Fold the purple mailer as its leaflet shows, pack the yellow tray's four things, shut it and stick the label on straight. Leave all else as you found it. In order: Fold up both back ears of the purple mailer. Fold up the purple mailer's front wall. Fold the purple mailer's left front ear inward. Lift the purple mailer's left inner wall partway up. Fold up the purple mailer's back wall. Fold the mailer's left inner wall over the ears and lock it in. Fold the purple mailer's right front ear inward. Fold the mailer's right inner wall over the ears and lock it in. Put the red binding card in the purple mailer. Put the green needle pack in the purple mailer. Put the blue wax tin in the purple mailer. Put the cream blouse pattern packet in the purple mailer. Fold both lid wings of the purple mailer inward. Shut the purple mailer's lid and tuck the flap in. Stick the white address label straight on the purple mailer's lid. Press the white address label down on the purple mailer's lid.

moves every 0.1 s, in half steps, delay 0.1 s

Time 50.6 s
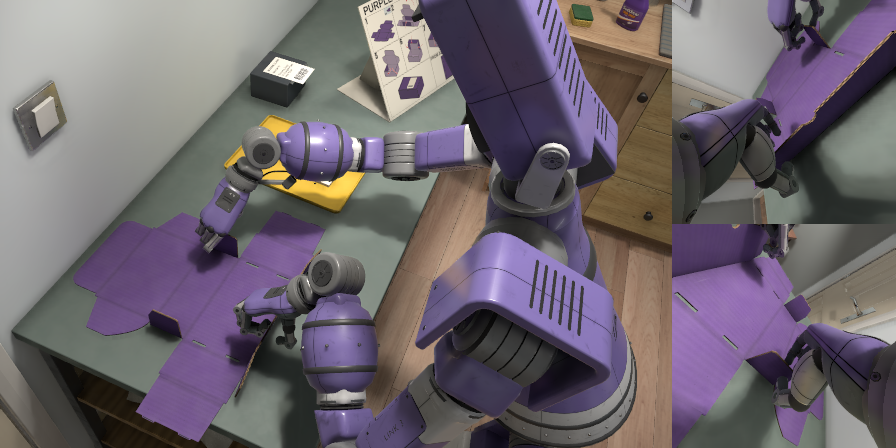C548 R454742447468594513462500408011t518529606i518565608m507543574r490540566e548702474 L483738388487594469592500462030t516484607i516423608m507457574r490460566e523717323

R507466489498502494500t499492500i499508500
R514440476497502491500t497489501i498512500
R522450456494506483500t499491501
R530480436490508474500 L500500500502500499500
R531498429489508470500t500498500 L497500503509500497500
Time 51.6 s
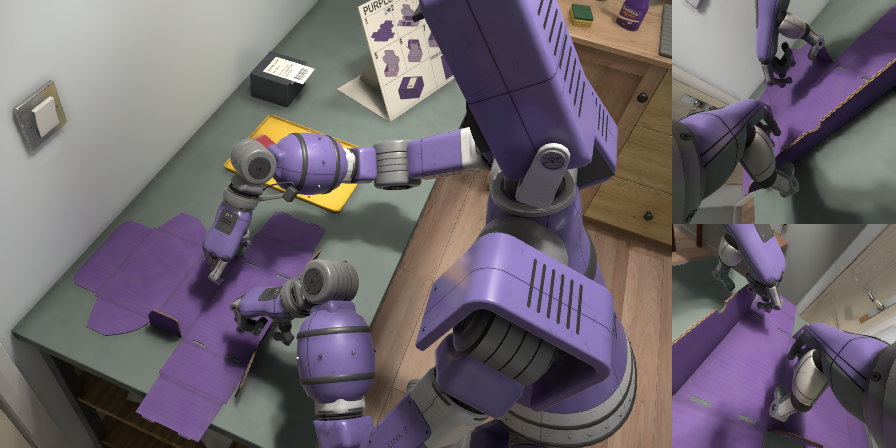C548 R466739424500600503453503412030t516516607i516578608m507544574r490540566e543703467 L482738390491598483592502461030t516484607i516423608m507457574r490460566e524717319

R500562500 L495496508523500494500
R501538502 L495496508521502494500
R500526500 L496498506514502497500
R503530501
R503532501
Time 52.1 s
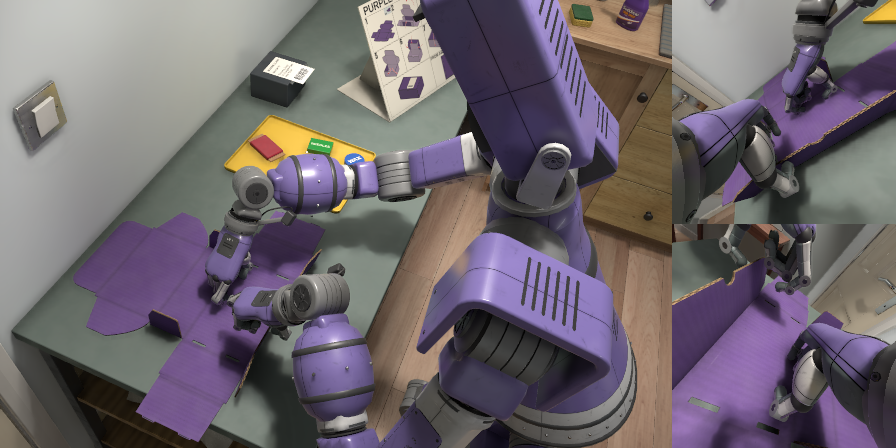C548 R466752423501600502453503412030t516516607i516577606m507544574r490540566e544706463 L481737393495600502592505461030t516484607i516423608m507457574r490460566e527716315

hold
Ri499502502 L496502500
hold
Ri499502503
hold
L494498500
Ri499503504 L492498501
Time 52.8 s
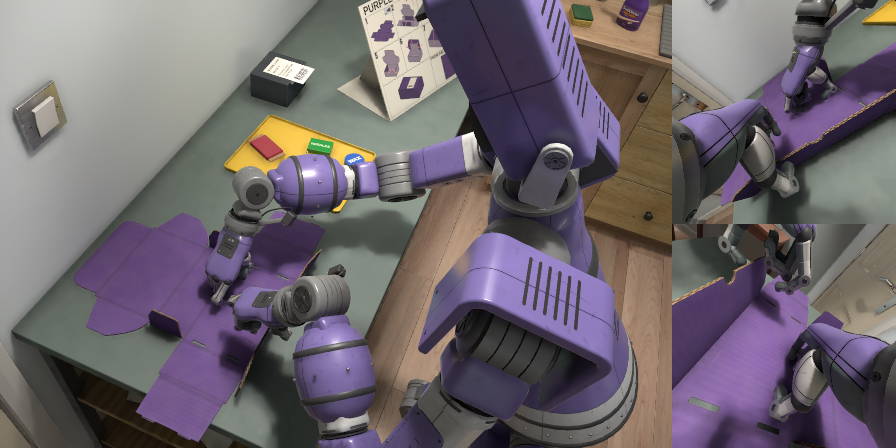C548 R466752423501600503453503412030t516516607i516577606m507544574r490540566e544706463 L482737393495600502592505461030t516484607i516423608m507457574r490460566e527716314

hold
Ri499504504 L494500502
Rt500501500
hold
Ri499505504 L491500503501500504500
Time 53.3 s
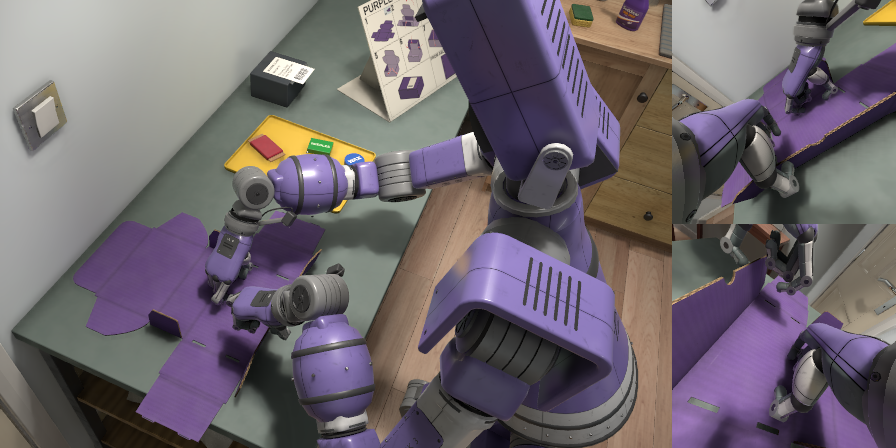C548 R466752423501600503453503412030t516516607i516577606m507544574r490540566e544706463 L481737393495600502592505461030t516484607i516423608m507457574r490460566e527716315

R504532500 L482500509506500511500
R508532499 L471500515508500516500
Ri498505505 L460500519506500515500
R510532498 L452502520503500509500
Ri498505505 L450508520
